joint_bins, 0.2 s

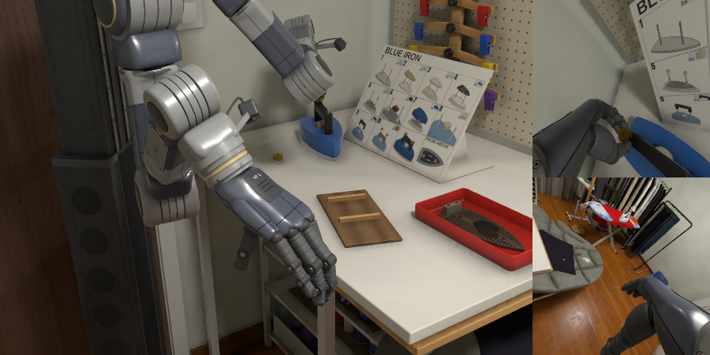R joints 41 4 19 127 22 -100 -31, 302 -420 1040, 0 0 -100, 94 -34 0, 96, tips 15 -12 123, 21 106 124, 4 106 125, -13 107 122, -28 104 102. L joints 14 40 80 91 -27 -62 -22, 261 636 950, -1 0 -100, -22 -97 0, 17, tips 15 -30 124, 23 -63 126, 7 -61 125, -10 -43 56, -22 -42 51. Torso joints 717. Base. Camera 394 -1031 1441, -16 90 -41, 99 16 -4

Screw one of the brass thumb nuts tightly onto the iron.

128 128 128 128 128 128 128 255 128 128 128 128 128 128 128 128 128 128 128 128 128 128 128 168 122 105 118 186 86 35 6 128 128 128 128 128 128 128 128 128 128 128 128 128 128 128 128 128 128 128
